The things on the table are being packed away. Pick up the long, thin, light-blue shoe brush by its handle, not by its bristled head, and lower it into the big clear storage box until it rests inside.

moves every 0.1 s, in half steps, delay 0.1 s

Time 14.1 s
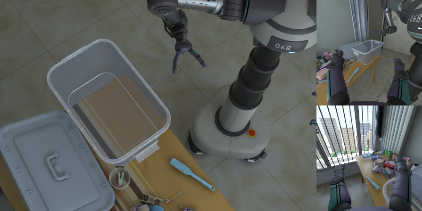C568 R531795406523507403403491477083t500450596i508549597m492549597e508740433 L624788369403507522522510597083t500550596i508451597m492451597e696752393

hold
R501506494502500504500t500504500i500496500m500496500
R504516483509500507500t500507500i500493500m500493500
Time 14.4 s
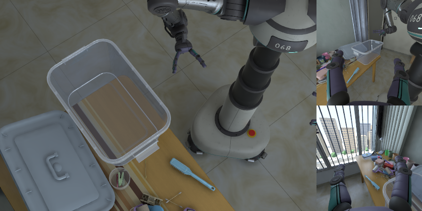C568 R531796406522508403403490477083t500451596i508548597m492548597e508740433 L624788369403507522522510597083t500550596i508451597m492451597e696752393

R505528473513498510500t500510500i500490500m500490500
R507538463518498516500t500511500i500490500m500490500
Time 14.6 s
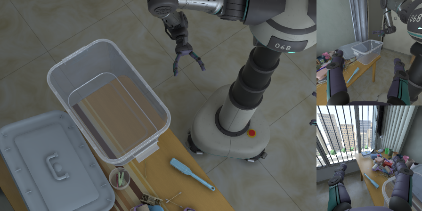C568 R531799403523514404404488476074t500457596i508542597m492542597e508741432 L624788369403507521522510597083t500550596i508451597m492451597e696752393

R510546454523498519500t500509500i500489500m500489500
R512552448525496521500t500507500i500489500m500489500
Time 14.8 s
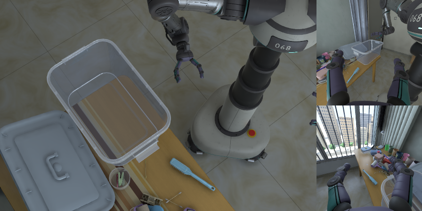C568 R533804398522523405405483474062t500463596i508536597m492536597e508741431 L624788369403507521522510597083t500550596i508451597m492451597e696752393

R513556442527496523500t500505500i500489500m500489500
R515556440527496523500t500505500i500496500m500496500
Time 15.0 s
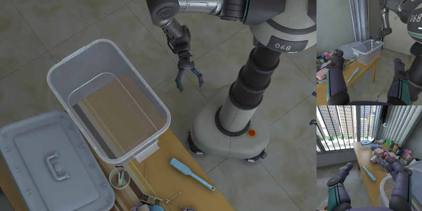C568 R534811391521535409407478470052t500466597i508529597m492529597e508743429 L624788369403507521522510597083t500550596i508451597m492451597e696752393

R515554440527494523500t500506500i500496500m500496500
R515554440527494523500t500501500i500499500m500499500
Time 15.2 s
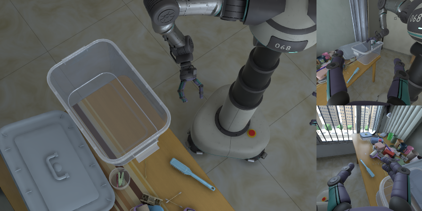C568 R536819383519548415411472464046t500470597i508527597m492527597e508745425 L624788369403507521522510597083t500550596i508451597m492451597e696752393

R516554437527494521500t500507499i500490498m500490498
R518554437527494521500t500498500i500499500m500499500
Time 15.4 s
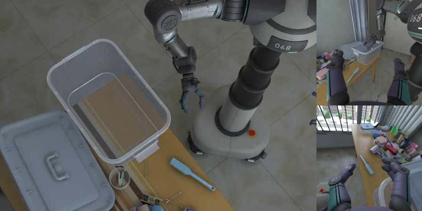C568 R537823378517556419413470461043t500471596i508525597m492525597e511747418 L624788369403507521522510597083t500550596i508451597m492451597e696752393

R520552437527492521500t500501500
R520552435527490521500t500506499i500499500m500499500
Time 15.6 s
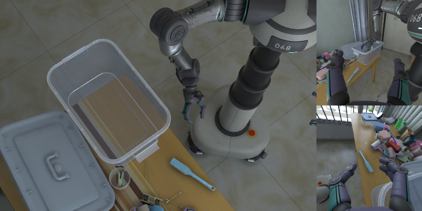C568 R539829371515565426417468455042t500471596i508524597m492524597e516749409 L624788369403507521522510597083t500550596i508451597m492451597e696752393

R520552435527490519500t500503500i500501500m500501500
R520552437527490519500i500501500m500501500
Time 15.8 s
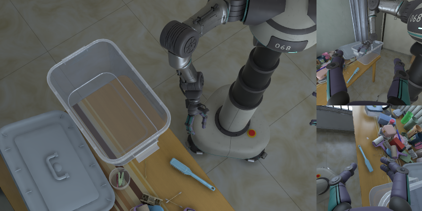C568 R541836364513574434421467448037t500475596i508523597m492523597e524750400 L624788369403507521522510597083t500550596i508451597m492451597e696752393

R521550439527490519500t500499500
R521548439527488519500
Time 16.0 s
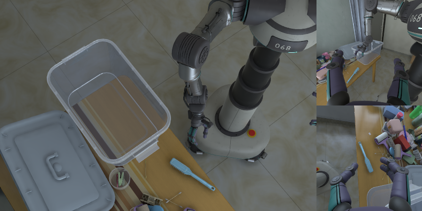C568 R544841357510581442426467442039t500474596i508525597m492525597e533753394 L624788369403507521522510597083t500550596i508451597m492451597e696752393

R519544441527486519500
R517542445526486517500
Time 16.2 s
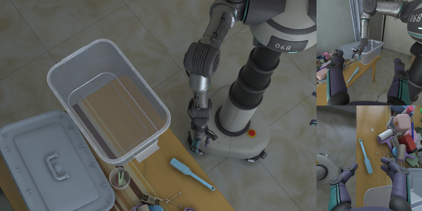C568 R546847351507587451431469434040t500474596i508525597m492525597e540757389 L624788369403507521522510597083t500550596i508451597m492451597e696752393

R514538454526486513500
R511530462522488511500
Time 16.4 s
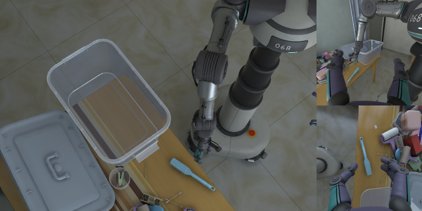C568 R548851346505592461437472428040t500474596i508525597m492525597e545762387 L624788369403507521522510597083t500550596i508451597m492451597e696752393

R508520471517490510500
R506514481513492506500
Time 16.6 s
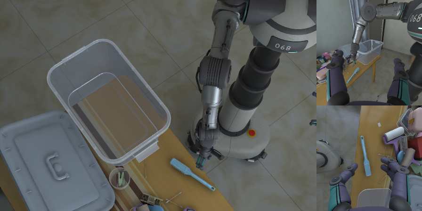C568 R549854342503594467441475424040t500474596i508525597m492525597e548767386 L624788369403507521522510597083t500550596i508451597m492451597e696752393

R503508490509494505500
R501504494506496503500
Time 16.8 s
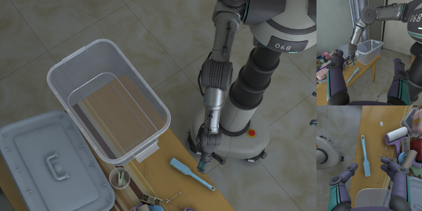C568 R549855341502596471443477421040t500474596i508525597m492525597e549769386 L624788369403507521522510597083t500550596i508451597m492451597e696752393

hold
hold
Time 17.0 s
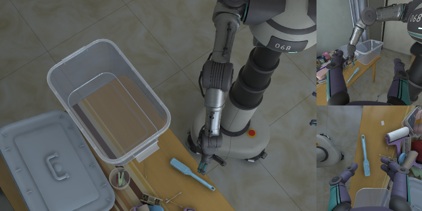C568 R549855341502596472443478420040t500474596i508525597m492525597e549770386 L624788369403507521522510597083t500550596i508451597m492451597e696752393

R498500500
R498504500 L500502502
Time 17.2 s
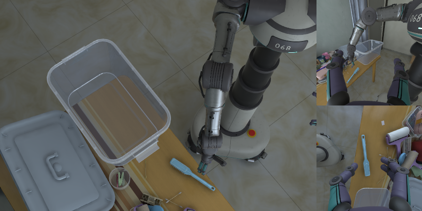C568 R549855341502596472443478421040t500474596i508525597m492525597e549770386 L624788369403507521522510597083t500550596i508451597m492451597e696752393

R500514500e496516500 L500514500e500514500
R500528500e498530500 L500530500e500530500
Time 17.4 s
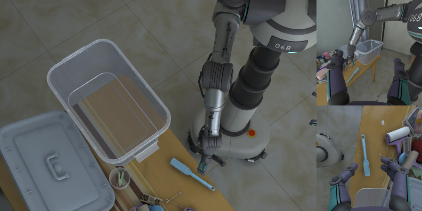C568 R549857341502596472444478421040t500474596i508525597m492525597e549772387 L624790369403507521522510597083t500550596i508451597m492451597e696753393

R500542500e500542500 L500540500e500540500
R500550500e500552500 L500550500e500546498
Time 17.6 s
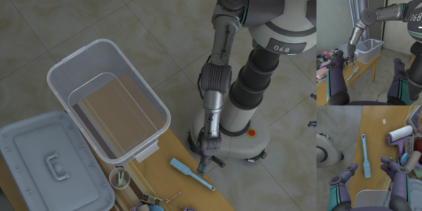C568 R549861341502596472443478421040t500474596i508525597m492525597e549776387 L624794369403507521522510597083t500550596i508451597m492451597e696758392

R500548500e500550500 L500550500e500546498
R500542500e500542500 L500542502e500542500
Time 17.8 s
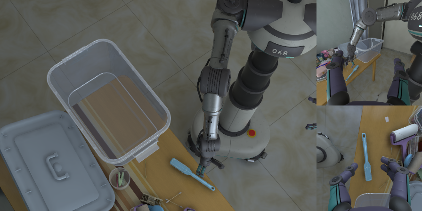C568 R549867340502596472443478421040t500474596i508525597m492525597e549782387 L624800369403507521522510597083t500550596i508451597m492451597e696763392

R500542502e500542500 L500540502e500542500
R500540502e500540500 L500540500e500540500
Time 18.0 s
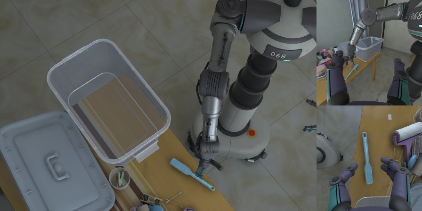C568 R549872341502596472444478421040t500474596i508525597m492525597e549787387 L624805369403507522522510597083t500550596i508451597m492451597e696768392

R500540500e500540500 L500540500e500540500
R500538500e500540500 L498540500e500542500
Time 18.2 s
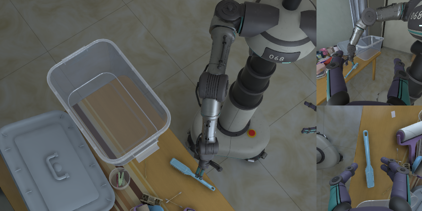C568 R549877341502596472443478421040t500474596i508525597m492525597e549791387 L624810369403507521522510597083t500550596i508451597m492451597e696772392

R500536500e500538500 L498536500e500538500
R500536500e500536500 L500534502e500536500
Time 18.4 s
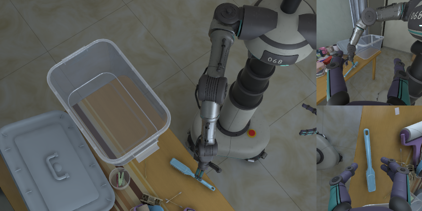C568 R549880341502596472443478421040t500474596i508525597m492525597e549795387 L624813369403507521522510597083t500550596i508451597m492451597e696776392

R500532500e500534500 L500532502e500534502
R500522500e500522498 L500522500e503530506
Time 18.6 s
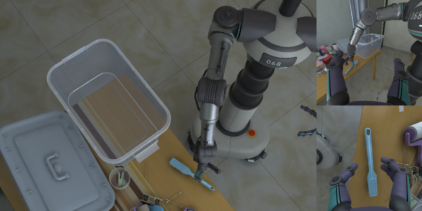C568 R549884340502596472443478421040t500474596i508525597m492525597e549799387 L624817369403507521522510597083t500550596i508451597m492451597e696780392

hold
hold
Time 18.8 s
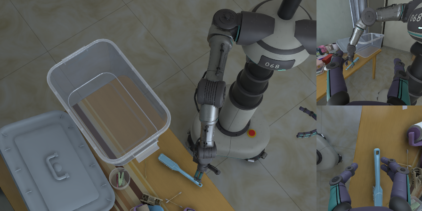C568 R549885340502596472443478421040t500474596i508525597m492525597e549800386 L624818369403507521522510597083t500550596i508451597m492451597e696782393

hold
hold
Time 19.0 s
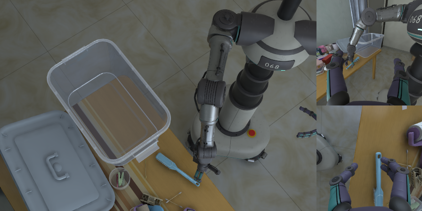C568 R549885340502596472443478421040t500474596i508525597m492525597e549800386 L624818369403507521522510597083t500550596i508451597m492451597e696782393

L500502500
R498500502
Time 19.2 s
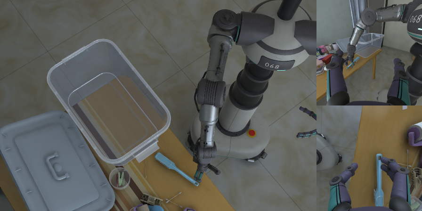C568 R549885340502596472443478421040t500474596i508525597m492525597e549800386 L624818369403507521522510597083t500550596i508451597m492451597e696782393

R486500504
R472500505502502502500
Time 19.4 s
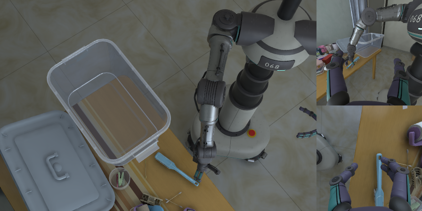C568 R548885341502596472443478421040t500474596i508525597m492525597e548800387 L624818369403507521522510597083t500550596i508451597m492451597e696782393

R459502509502504504500
R453502512500504504500
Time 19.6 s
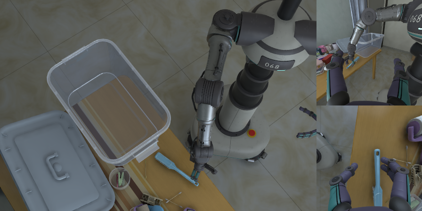C568 R544885342500596473443478421040t500474596i508525597m492525597e546800387 L624818369403507521522510597083t500550596i508451597m492451597e696782393

R459502511
R470502506502502502500
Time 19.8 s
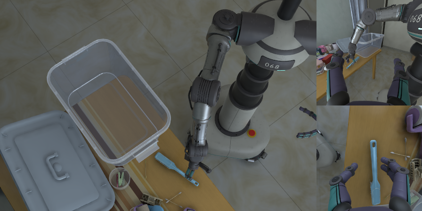C568 R539886343499596473442477422040t500474596i508525597m492525597e543800388 L624818369403507521522510597083t500550596i508451597m492451597e696782393

R482502504502502502500
R488500503
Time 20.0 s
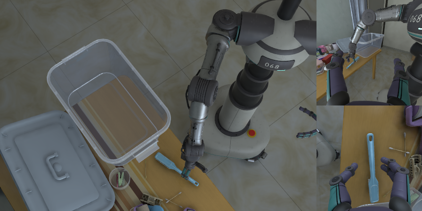C568 R537886343498597474442478422040t500474596i508525597m492525597e542801388 L624818369403507521522510597083t500550596i508451597m492451597e696782393

hold
hold
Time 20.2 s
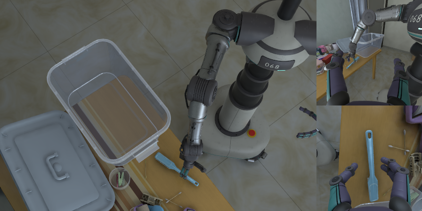C568 R536886344498596474441478422040t500474596i508525597m492525597e541801389 L624818369403507521522510597083t500550596i508451597m492451597e696782393

R500502500i500499500m500499500
R498516496500502500500t500504500i500496500m500496500
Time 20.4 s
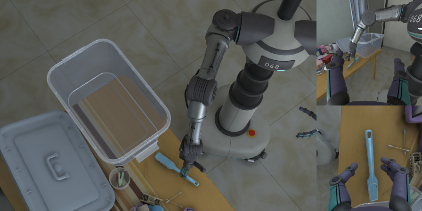C568 R536886344498596474442478422040t500474596i508525597m492525597e541801389 L624818369403507521522510597083t500550596i508451597m492451597e696782393

R495530491t500505500i500495500m500495500
R495532491t500505500i500495500m500495500
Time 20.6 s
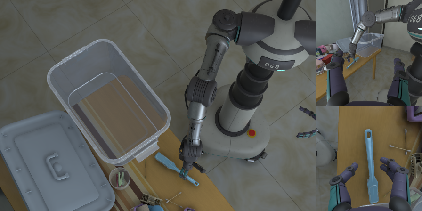C568 R535889342498597474441478422035t500477596i508522597m492522597e542806389 L624818369403507521522510597083t500550596i508451597m492451597e696782393

R495528495t500505500i500495500m500495500
R496520499t500505500i500495500m500495500
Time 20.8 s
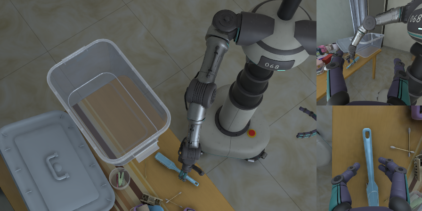C568 R535893342498597474441478423029t500479596i508520597m492520597e542810390 L624818369403507521522510597083t500550596i508451597m492451597e696782393

R498512498t500505500i500495500m500495500
Rt500505500i500494500m500494500
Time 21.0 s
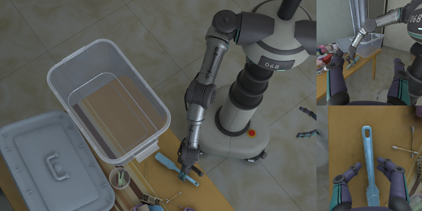C568 R534894342498597474441478423023t500482596i508517597m492517597e542813391 L624818369403507521522510597083t500550596i508451597m492451597e696782393

Rt500505500i500494500m500494500
Rt500505500i500494500m500494500
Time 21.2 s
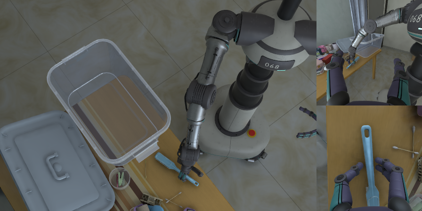C568 R534894341498597474441478423016t500486596i508513597m492513597e542813391 L624818369403507521522510597083t500550596i508451597m492451597e696782393

Rt500505500i500494500m500494500
Rt500505500i500494500m500494500
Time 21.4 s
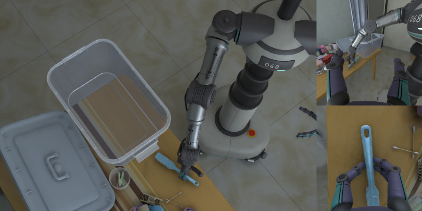C568 R534894341498597474441478423012t500488596i508511597m492511597e542813391 L624818369403507521522510597083t500550596i508451597m492451597e696782393

Rt500501500i500498500m500494500
R500498500t500506498i500495498m500495498
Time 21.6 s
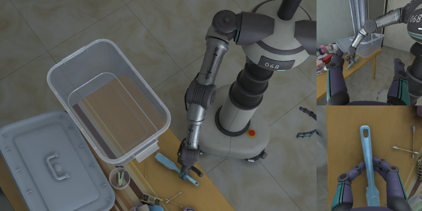C568 R534894341498597474441478423011t500488597i508510598m492509598e542813391 L624818369403507521522510597083t500550596i508451597m492451597e696782393

R504490498t500512494i500491495m500492495
R507480493500500502500t500517491i500488494m500489494
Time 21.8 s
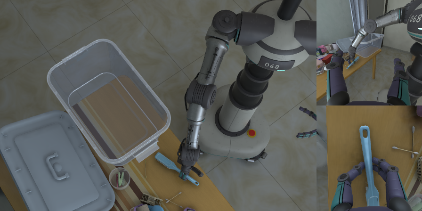C568 R535893341498597474441478423009t500488596i508509597m492509597e542812390 L624818369403507521522510597083t500550596i508451597m492451597e696782393

R512464486i500489495
R520448483m500489495
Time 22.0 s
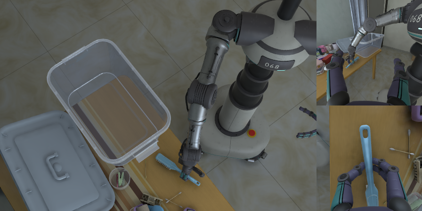C568 R536890340497596474441477423008t500489596i508509596m492509597e543808389 L624818369403507521522510597083t500550596i508451597m492451597e696782393

R526434479498502500500m500488495
R527422474498504500500
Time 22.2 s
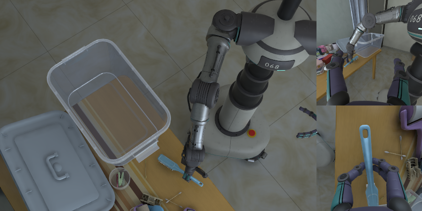C568 R539883337497596473441477423008t500489596i508509596m492509597e545802388 L624818369403507521522510597083t500550596i508451597m492451597e696782393

R527416476500504500500
R526416479500506500500
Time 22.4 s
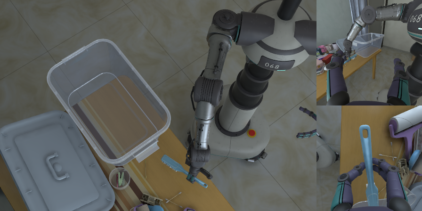C568 R542874335496596473439477424008t500489596i508509596m492509597e547794387 L624818369403507521522510597083t500550596i508451597m492451597e696782393

R518426484500506500500
R513438488498506500500
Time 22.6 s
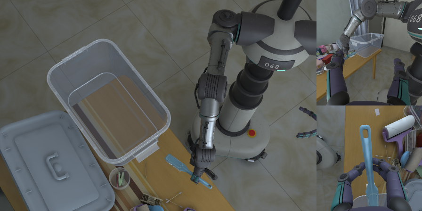C568 R544864332496596473437476426008t500489596i508509596m492509597e549788387 L624818369403507521522510597083t500550596i508451597m492451597e696782393

R507464495
R502488500
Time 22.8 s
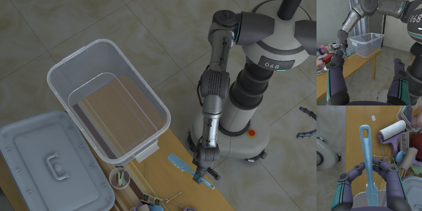C568 R545861332495596472436476427008t500489596i508509596m492509597e550785387 L624818369403507521522510597083t500550596i508451597m492451597e696782393

hold
hold
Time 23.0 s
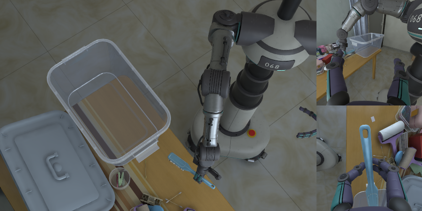C568 R545861332495596472436476427008t500489596i508509596m492509597e550785387 L624818369403507521522510597083t500550596i508451597m492451597e696782393

R500478496
R501454492
